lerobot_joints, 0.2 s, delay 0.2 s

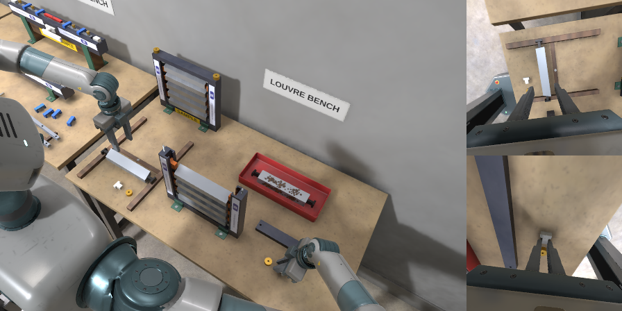R joints 64 71 -101 106 -88 46 -63, 454 -376 784, 0 37 -93, -100 0 0, 15. L joints 97 58 -114 124 -97 72 -24, 484 305 941, 0 0 -100, 100 0 0, 54. Torso joints 773. Base. Camera 0 -437 1902, 54 31 -79, 53 -84 3
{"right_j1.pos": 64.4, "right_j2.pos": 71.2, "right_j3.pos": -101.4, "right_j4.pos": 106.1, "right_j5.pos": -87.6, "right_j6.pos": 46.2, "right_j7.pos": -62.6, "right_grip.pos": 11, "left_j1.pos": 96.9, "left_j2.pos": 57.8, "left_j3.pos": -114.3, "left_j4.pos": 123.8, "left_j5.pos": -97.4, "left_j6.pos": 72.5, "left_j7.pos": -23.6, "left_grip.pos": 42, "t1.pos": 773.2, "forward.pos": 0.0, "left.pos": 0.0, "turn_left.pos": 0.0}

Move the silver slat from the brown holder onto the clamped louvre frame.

{"right_j1.pos": 64.4, "right_j2.pos": 71.2, "right_j3.pos": -101.4, "right_j4.pos": 106.1, "right_j5.pos": -87.6, "right_j6.pos": 46.2, "right_j7.pos": -62.6, "right_grip.pos": 0, "left_j1.pos": 91.8, "left_j2.pos": 58.4, "left_j3.pos": -116.9, "left_j4.pos": 121.0, "left_j5.pos": -103.2, "left_j6.pos": 67.9, "left_j7.pos": -24.8, "left_grip.pos": 42, "t1.pos": 773.4, "forward.pos": 0.1, "left.pos": -0.1, "turn_left.pos": 0.0}
